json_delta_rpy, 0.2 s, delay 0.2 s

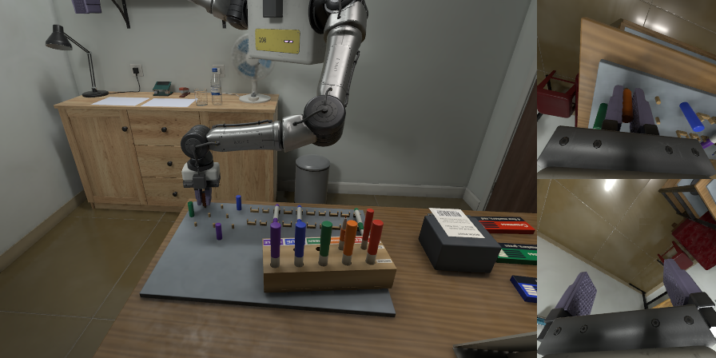R 565 -313 1305, 0 0 -100, 0 100 0, 94. L 515 129 822, 1 0 -100, -74 68 -1, 13. Camera 911 791 1279, -62 -63 -47, -71 70 0

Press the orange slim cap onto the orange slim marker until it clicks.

{"left": {"position": {"x": -6.3, "y": 36.8, "z": 27.4}, "grip": 0.09}}
